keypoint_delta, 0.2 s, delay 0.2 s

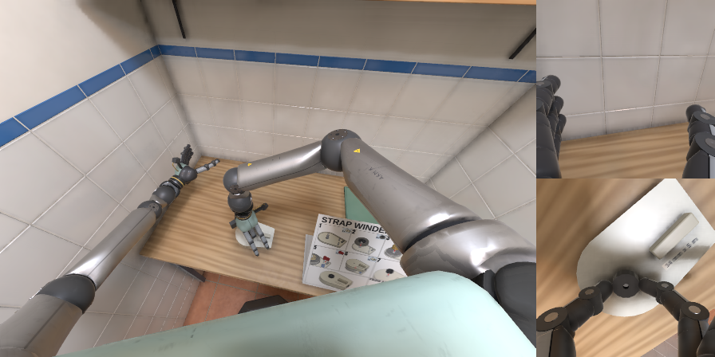R -81 705 302, 2 100 1, 58 -1 -81, 26, tips 0 -23 144, 23 103 129, 0 21 147, -23 102 129. L -296 561 589, 42 -3 91, 91 6 -42, 126, tips 0 76 145, 23 -74 147, 0 -74 147, -23 -74 147. Camera 765, 0 77 63, 100 0 0

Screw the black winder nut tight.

R500503499525500493475501510t500508498i500495503m500486496r500496504 L500500500500500500500500500t500500500i500500500m500500500r500500500
